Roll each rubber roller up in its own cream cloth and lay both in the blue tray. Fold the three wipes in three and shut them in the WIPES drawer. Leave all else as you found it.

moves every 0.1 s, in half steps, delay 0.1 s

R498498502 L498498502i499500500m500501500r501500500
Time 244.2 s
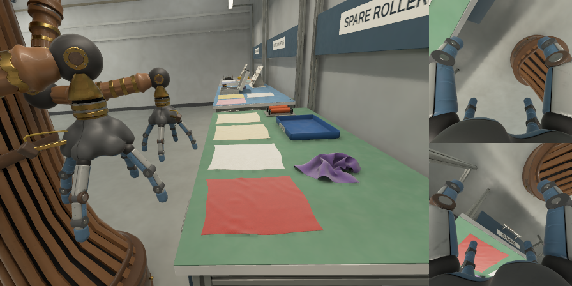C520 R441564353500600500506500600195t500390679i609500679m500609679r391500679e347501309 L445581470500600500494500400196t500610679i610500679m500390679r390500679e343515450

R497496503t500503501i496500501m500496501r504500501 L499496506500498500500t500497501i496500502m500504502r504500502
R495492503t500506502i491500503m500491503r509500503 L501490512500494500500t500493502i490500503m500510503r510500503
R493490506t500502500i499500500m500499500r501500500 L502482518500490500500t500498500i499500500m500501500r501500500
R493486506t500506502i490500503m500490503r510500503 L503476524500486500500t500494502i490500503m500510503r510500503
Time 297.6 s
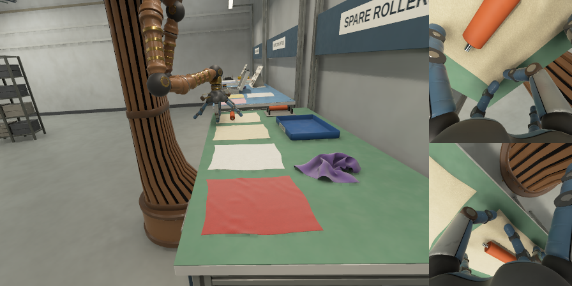C520 R497584592500600500506500600030t500475679i646500657m500525679r354500658e433519511 L499587638500600501494501400019t500521674i635500666m500483672r365500666e402523676

L500502498t500507504i511500492m500491506r489500491
L498504496t500504502i504500497m500499501r496500497
L498506498t500498500i496500503m500507497r503500503
L498506498t500493497i493500506m500515493r508500506
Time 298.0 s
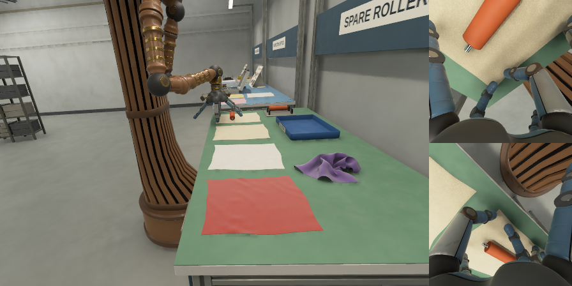C520 R497584592500600500506500600030t500475679i646500657m500525679r354500658e433519511 L499587638500600501494501400027t500523675i646500658m500477676r354500658e403523676

Lt500488494i492500506m500522488r510500508
L498504500t500488494i492500506r508500506
Lt500490495i492500506m500513492r504500503
Lt500513509i509500493m500481513r486500488
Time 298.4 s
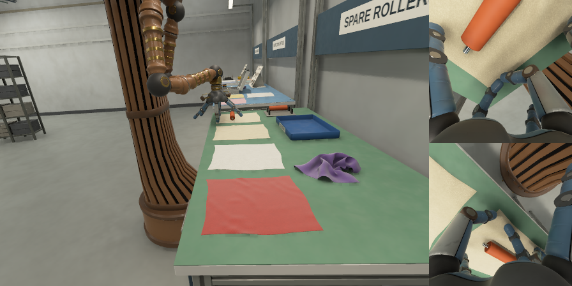C520 R497584592500600500506500600030t500475679i646500657m500525679r354500658e433519511 L499588637500600501494501400000t500513670i637500665m500495666r368500669e403523676

Lt500511507i511500492m500485510r485500488
Lt500501502i504500497m500498503r490500492
Lt500490496i496500503m500519490r499500499
Lt500487494i492500506m500522487r505500504
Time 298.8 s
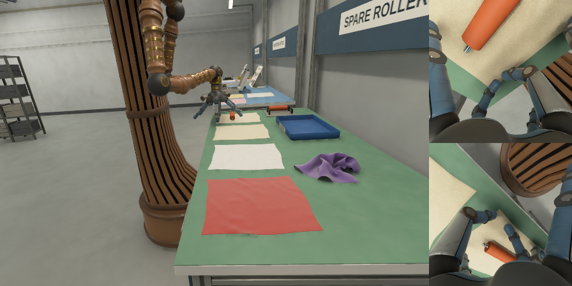C520 R497584592500600500506500600030t500475679i646500657m500525679r354500658e433519511 L499587637500600500494501400009t500516674i642500661m500488673r360500663e403523676

Lt500506505i498500502m500488507r501500501
Lt500513506i508500493m500480509r490500491
Lt500516506r490500491
Lt500517506i506500495m500486505r491500492
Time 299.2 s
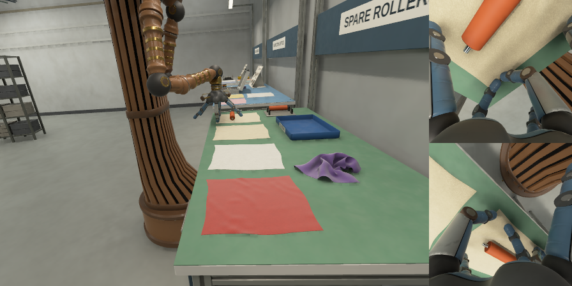C520 R497584592500600500506500600030t500475679i646500657m500525679r354500658e433519511 L499587637500600501494501400009t500514674i642500661m500486674r361500664e403523676

Lt500515506i505500496m500487505r492500493
L500504500t500514506m501487506r492500493
L502504500t500514506i501500499m501487506r495500496
L504504500t500513506i501500499m501487506
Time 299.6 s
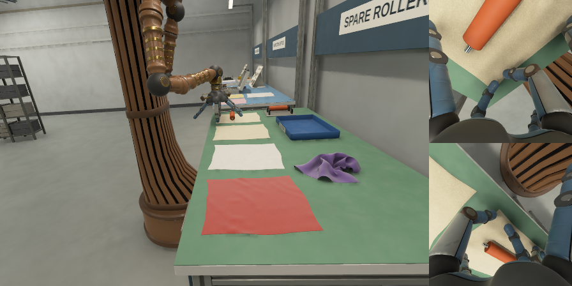C520 R497584592500600500506500600030t500475679i646500657m500525679r354500658e433519511 L499587637500600501494501400022t500522676i645500658m499480676r354500658e403523676

L504504500
L504504500m502487505
L506504500t500510505m503487505
L506504500m503488505
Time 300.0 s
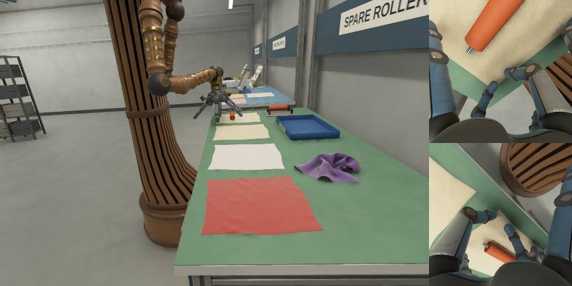C520 R497584592500600500506500600030t500475679i646500657m500525679r354500658e433519511 L500586637500600500493500400028t500524677i644500659m498477678r354500657e404523676

L506504500t500509505
L508504500t500508504
Lm504490504
L506504502t500505503m505491504
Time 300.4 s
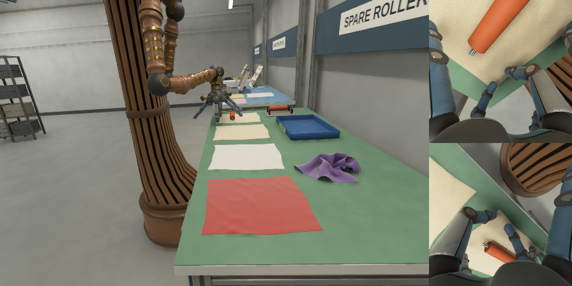C520 R497584592500600500506500600030t500475679i646500657m500525679r354500658e433519511 L501586637500600501493501400033t500526679i644500659m498474680r354500657e405523675

L508504502m505492503
L508504500t500504502
Lt500504502m505493503
L502502502t500503501m505494502
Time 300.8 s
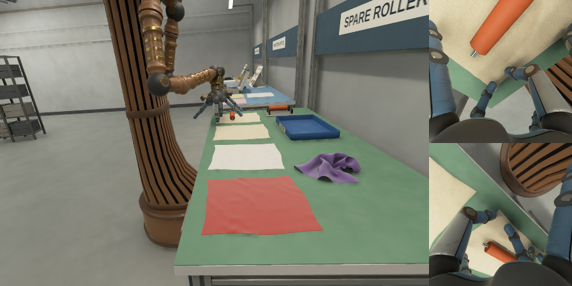C520 R497584592500600500506500600030t500475679i646500657m500525679r354500658e433519511 L503586637500600501493501400034t500526680i644500659m499473680r354500657e406524675

Lm505495502
Lt500502501
L500502500m503497501
Lt500501500m503498501
Lt500501500m502499501
Lt500501500
Lt500496499m500505498r501500501
Lt500491496i499500501m499512494r504500503
